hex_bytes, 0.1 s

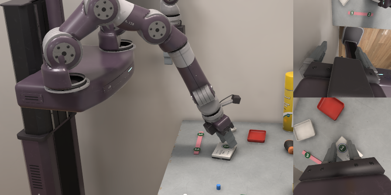R 230 740 1410, 40 89 24, 46 3 -89, 36. L 63 495 1611, 0 100 0, -33 0 -94, 94. Camera 1578, -2 37 93, 100 6 0

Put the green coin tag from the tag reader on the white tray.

7F68028138008008009DD800800800800800800000
